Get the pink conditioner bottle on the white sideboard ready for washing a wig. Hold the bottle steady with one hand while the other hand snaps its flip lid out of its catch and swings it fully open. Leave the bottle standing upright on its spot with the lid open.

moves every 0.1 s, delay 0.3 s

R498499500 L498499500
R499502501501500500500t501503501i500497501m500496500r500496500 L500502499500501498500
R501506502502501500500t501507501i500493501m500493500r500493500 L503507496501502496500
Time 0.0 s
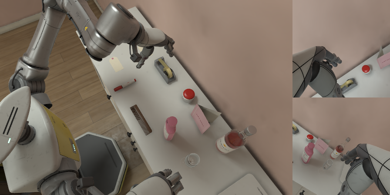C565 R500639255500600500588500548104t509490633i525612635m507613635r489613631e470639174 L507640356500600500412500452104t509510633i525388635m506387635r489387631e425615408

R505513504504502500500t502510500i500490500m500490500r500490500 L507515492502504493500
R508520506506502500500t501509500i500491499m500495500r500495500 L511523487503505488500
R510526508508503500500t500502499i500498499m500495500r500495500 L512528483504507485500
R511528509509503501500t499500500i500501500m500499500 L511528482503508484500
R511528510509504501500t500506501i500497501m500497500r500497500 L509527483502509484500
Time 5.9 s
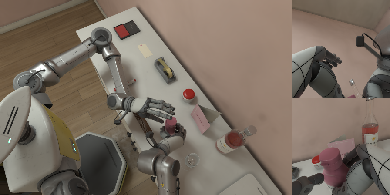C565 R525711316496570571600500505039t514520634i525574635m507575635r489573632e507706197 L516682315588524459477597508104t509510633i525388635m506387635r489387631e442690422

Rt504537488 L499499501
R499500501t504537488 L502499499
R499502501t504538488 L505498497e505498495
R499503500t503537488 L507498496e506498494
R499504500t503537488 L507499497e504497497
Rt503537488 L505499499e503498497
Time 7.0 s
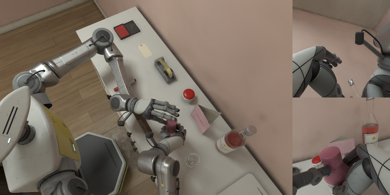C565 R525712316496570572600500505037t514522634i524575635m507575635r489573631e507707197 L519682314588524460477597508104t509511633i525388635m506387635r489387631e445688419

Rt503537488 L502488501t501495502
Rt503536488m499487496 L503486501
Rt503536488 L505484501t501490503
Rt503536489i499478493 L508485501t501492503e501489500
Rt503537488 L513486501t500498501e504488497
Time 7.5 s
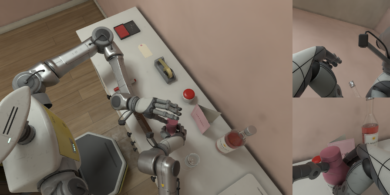C565 R525712316496570572600500505037t514522634i524575636m507575635r489573632e507707197 L521678314588524459477597507104t508517631i525388635m506387635r489387631e445686419

Rt503537488 L517487502t500502500
Rt503537488 L518490502
Rt503537488 L519495503t500502499
Rt502537488e499503501 L518501502e505502495
Rt502537488 L516504502e504502495
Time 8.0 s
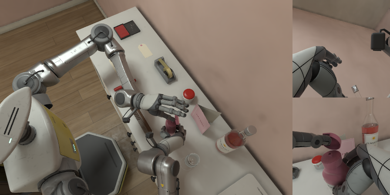C565 R525712316496570572600500505037t514522634i526575635m506575635r489573631e507707197 L527670314588524460477597508104t509508634i525388635m506387635r489387631e447680418

Rt502537488 L512505502
Rt502537488 L508505501
Rt502537488 L505505501
Rt502537488 L503503501
Rt502537488
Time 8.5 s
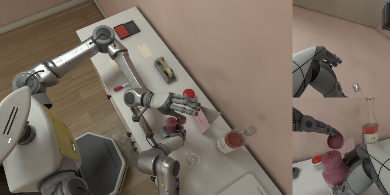C565 R525712316496570572600500505037t514522634i526574635m506575635r489573631e507707197 L536671315588524459478597508104t509510633i525388635m506387635r489387631e449681416

Rt502537488
Rt502537488
Rt502537488 Lt500502500
R498503501t501528493i498484496m500490497r500495499
R498501501t500510498i499495499m500497499r500498500 L499498501t500502499
R498499501t500499500i500501500m499500500r500501500 L497496500
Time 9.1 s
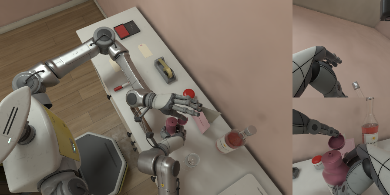C565 R525712316496570572600500505037t514522634i526575636m506575635r489573631e507707197 L538672315588524460477597508104t509509633i525388635m506387635r489387631e449682415

Rm500501500 L495492500
R498498500m500501500r500501500 L492489501
R498495497t500501500i500501500m500501500r500501500 L487487503t500499501
R498490493t500498500i500503500m500503500r500503500 L484488505e494491509
R499483487t499496500i500508500m500506500r500508500 L479490510e488491513
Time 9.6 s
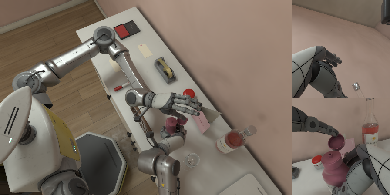C565 R525712316496570571600500505041t513519634i526576636m506576636r489574632e507707197 L537671315588524460477597508104t509511632i525388635m506387635r489387631e449682415

R500477483t499494500i500509500m500509500r500512500 L475491513e484493516
R500473480t499493500i499510500m500510500r500512500 L473492516e481496518
R500471478t499492500i499510500m500510500r500512500 L472493517e479496520
R501471478t499491500i500510500m500511500r500511500 L472493518e477494520
R501471478t498490500i500510500m500511500r500511499 L472493518e476495519
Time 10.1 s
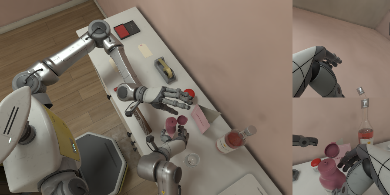C565 R525704310496570571600500505054t513514634i526585636m506585636r489585632e505701192 L527665319588524460477597508104t509510633i525388635m506387635r489387631e444677421

R500473479t499493500 L473494517e477497516
R500475480e488488486 L475494515e479497515
R500480485r500501500 L480494512e482496512
R500487491 L487497508
R500493496 L494498504
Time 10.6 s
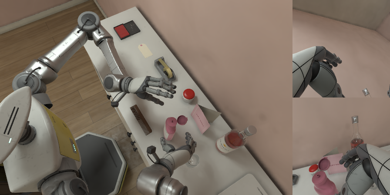C565 R526691299496570571600500505081t511502634i525599636m506600636r489600631e498690182 L515663328588524460477597508104t509510633i525388635m506387635r489387631e432674431

hold
hold
L498499500
hold
hold
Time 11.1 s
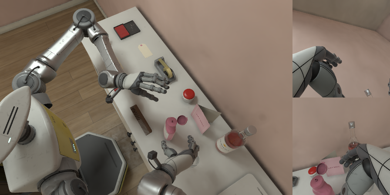C565 R526685294496570571600500505083t510501634i525600636m506600636r489601631e495687179 L510661332588524460477597508104t509510633i525388635m506387635r489387631e427673435

hold
hold
hold
hold
hold
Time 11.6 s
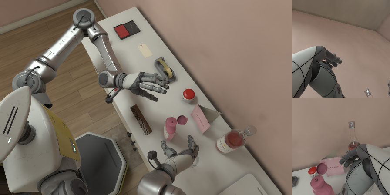C565 R526685294496570571600500506083t510501634i525600636m506600636r489601631e495687179 L510661332588524460477597508104t509510633i525388635m506387635r489387631e427673435

hold
hold
hold
hold
hold
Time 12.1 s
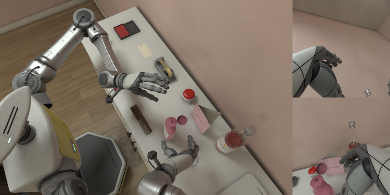C565 R526685294496570571600500505083t510501634i525600636m506600636r489601631e495687179 L510661332588524460477597508104t509510633i525388635m506387635r489387631e427673435

done
